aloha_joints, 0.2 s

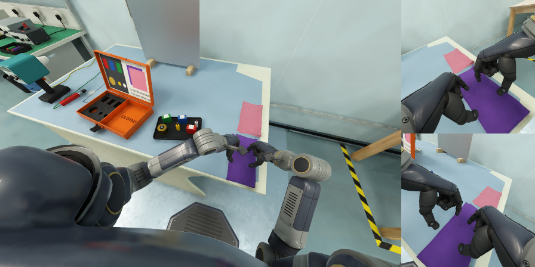R joints 0 2 4 121 27 -90 -3, 402 -115 75, -9 35 -93, 97 24 0, 34, tips 15 13 124, 15 80 126, 6 44 74, -10 40 66, -21 39 60. L joints 30 27 -76 113 16 -76 50, 401 -48 76, -9 -35 -93, -97 24 0, 34, tips 15 -13 124, 15 -80 125, 6 -43 74, -10 -41 66, -21 -39 59. Torso joints 522. Base. Camera 101 21 615, 55 16 -82, 28 -96 0
[0.527, 0.464, -1.326, 1.969, 0.287, -1.333, 0.868, 0.35, 0.015, -0.013, 0.124, 0.015, -0.080, 0.125, 0.006, -0.043, 0.074, -0.010, -0.041, 0.066, -0.021, -0.039, 0.059, 0.004, 0.041, 0.073, 2.106, 0.474, -1.574, -0.053, 0.35, 0.015, 0.013, 0.124, 0.015, 0.080, 0.126, 0.006, 0.044, 0.074, -0.010, 0.040, 0.066, -0.021, 0.039, 0.060, 0.522, 0.000, 0.000, 0.000]

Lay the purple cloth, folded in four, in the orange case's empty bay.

[0.509, 0.464, -1.318, 1.921, 0.279, -1.294, 0.871, 0.35, 0.015, -0.013, 0.124, 0.015, -0.081, 0.125, 0.006, -0.043, 0.074, -0.010, -0.041, 0.066, -0.021, -0.039, 0.059, 0.015, 0.051, 0.082, 2.054, 0.489, -1.550, -0.094, 0.35, 0.015, 0.013, 0.124, 0.015, 0.080, 0.126, 0.006, 0.043, 0.074, -0.010, 0.040, 0.066, -0.021, 0.039, 0.060, 0.522, 0.000, 0.000, 0.000]
